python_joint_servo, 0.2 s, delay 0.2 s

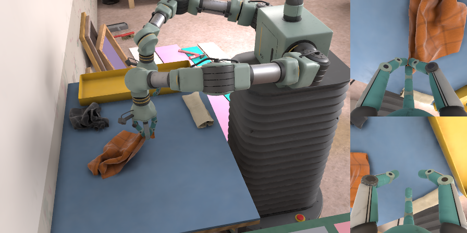R joints 104 21 -110 83 -105 89 9, 574 -105 115, 7 0 -100, -91 -42 -7, 48, tips 0 -32 146, 28 16 147, -28 16 147. L joints 105 20 -120 69 -93 88 -12, 607 163 108, -1 0 -100, 89 -46 -1, 3, tips 0 8 147, 8 -6 148, -10 -5 147. Torso joints 311. Base. Camera 619 1151 961, -10 -78 -62, -98 16 -5
right.servo_j([1.814, 0.370, -1.925, 1.456, -1.829, 1.546, 0.149])
right.gripper.move(0.048)
right.move_thumb(0.000, -0.032, 0.146)
right.move_index(0.028, 0.016, 0.147)
right.move_middle(-0.028, 0.016, 0.147)
left.servo_j([1.841, 0.357, -2.090, 1.207, -1.619, 1.534, -0.201])
left.gripper.move(0.003)
left.move_thumb(0.000, 0.008, 0.147)
left.move_index(0.008, -0.006, 0.148)
left.move_middle(-0.010, -0.005, 0.147)
torso.move(0.311)
base.move(0.000, 0.000, 0.000)

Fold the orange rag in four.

right.servo_j([1.817, 0.399, -1.934, 1.480, -1.812, 1.560, 0.102])
right.gripper.move(0.049)
right.move_thumb(0.000, -0.032, 0.147)
left.servo_j([1.918, 0.325, -2.071, 1.210, -1.594, 1.610, -0.207])
left.gripper.move(0.009)
left.move_thumb(0.000, -0.010, 0.137)
left.move_index(-0.014, 0.007, 0.132)
left.move_middle(0.011, 0.006, 0.133)
